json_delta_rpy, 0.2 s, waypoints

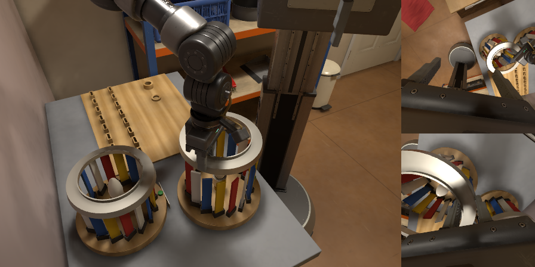R 492 -274 239, 0 -1 -100, 95 -30 0, 31. L 458 0 545, 0 0 -100, 0 -100 0, 110. Base. Camera 954 -221 759, -72 -10 -68, -14 99 0

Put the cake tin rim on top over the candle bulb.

{"right": {"position": {"x": 10.4, "y": 6.4, "z": -21.2}, "rotation": {"roll": 0.1, "pitch": -0.2, "yaw": 0.1}, "grip": 0.21}, "left": {"position": {"x": -0.5, "y": -0.8, "z": 1.1}, "rotation": {"roll": 0.0, "pitch": -0.1, "yaw": 0.0}}}
